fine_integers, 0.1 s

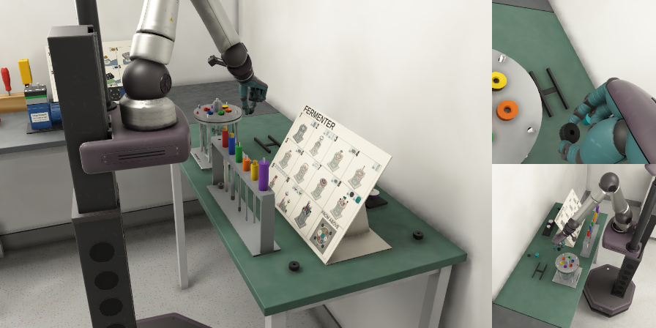R 412 290 196, 0 0 -100, 75 66 0, 10, tips 15 30 124, 16 65 125, 7 45 63, -10 42 56, -22 41 51. Base. Camera -28 -1142 711, 26 86 -43, 96 -29 0
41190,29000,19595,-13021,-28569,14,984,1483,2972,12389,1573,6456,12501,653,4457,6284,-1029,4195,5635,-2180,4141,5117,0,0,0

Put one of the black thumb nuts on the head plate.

37669,30934,22430,-11124,-29356,32,0,1600,4361,11993,1742,5208,12160,653,4466,6286,-1056,4198,5639,-2139,4143,5104,-4,4,0
